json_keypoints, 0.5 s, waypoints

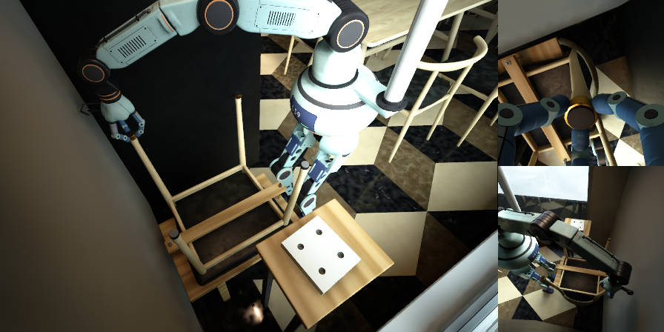R 654 -188 107, 1 0 -100, -76 -65 -1, 26, tips 0 -21 146, 18 10 146, -18 10 146. Base. Camera 619 564 740, -29 -53 -79, -86 51 -2
{"arm": {"points": [653.9, -188.1, 226.7, 671.8, -173.1, 106.9, 637.2, -202.6, 106.6], "thumb": [0.0, -20.8, 146.0], "index": [18.2, 10.0, 146.3], "middle": [-18.2, 9.9, 146.0]}, "base": [0.0, 0.0, 0.000]}

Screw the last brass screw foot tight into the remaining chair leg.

{"arm": {"points": [653.8, -188.1, 226.8, 669.8, -189.6, 106.9, 639.4, -186.5, 106.7], "thumb": [0.0, -7.3, 140.0], "index": [-1.2, 0.1, 136.3], "middle": [-1.0, -0.4, 136.2]}, "base": [-0.1, 0.1, 0.000]}
